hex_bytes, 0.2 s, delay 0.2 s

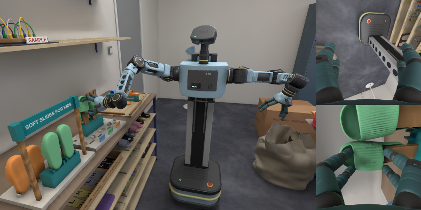R -416 391 1000, -92 22 31, 20 98 -9, 51, tips 19 -33 131, 19 34 131, -19 35 131, -19 -34 131. L 664 456 1007, -32 92 22, -92 -36 16, 112, tips 19 66 131, 19 -66 131, -19 -66 131, -19 66 131. Base. Camera 594, -1 37 93, 100 2 0

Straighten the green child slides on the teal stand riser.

80F82E8247B580A809AD2800800800800800800800800800800800800800800800800800800000800800800800800800800800800800800800800800800
